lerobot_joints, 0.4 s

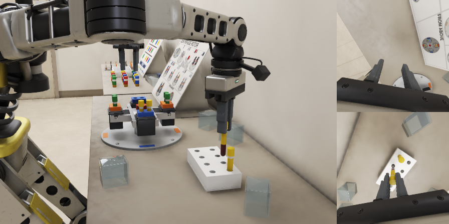R joints 104 50 -109 90 -81 82 -98, 490 -278 124, 0 0 -100, -70 -72 0, 14. L joints 115 82 -105 125 -81 96 -82, 329 333 171, 0 0 -100, 82 -57 0, 46. Torso joints 331. Base. Camera 225 -960 367, 19 94 -28, 98 -20 0
{"right_j1.pos": 104.4, "right_j2.pos": 49.8, "right_j3.pos": -109.2, "right_j4.pos": 89.8, "right_j5.pos": -80.8, "right_j6.pos": 81.8, "right_j7.pos": -98.0, "right_grip.pos": 13, "left_j1.pos": 115.3, "left_j2.pos": 82.0, "left_j3.pos": -105.2, "left_j4.pos": 125.0, "left_j5.pos": -81.3, "left_j6.pos": 96.1, "left_j7.pos": -82.1, "left_grip.pos": 42, "t1.pos": 331.3, "forward.pos": 0.0, "left.pos": 0.0, "turn_left.pos": 0.0}

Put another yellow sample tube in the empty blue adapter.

{"right_j1.pos": 110.7, "right_j2.pos": 44.2, "right_j3.pos": -107.2, "right_j4.pos": 95.8, "right_j5.pos": -75.6, "right_j6.pos": 86.5, "right_j7.pos": -94.4, "right_grip.pos": 0, "left_j1.pos": 115.4, "left_j2.pos": 82.0, "left_j3.pos": -105.1, "left_j4.pos": 124.9, "left_j5.pos": -81.2, "left_j6.pos": 96.2, "left_j7.pos": -82.1, "left_grip.pos": 42, "t1.pos": 330.7, "forward.pos": -0.1, "left.pos": 0.0, "turn_left.pos": 0.0}
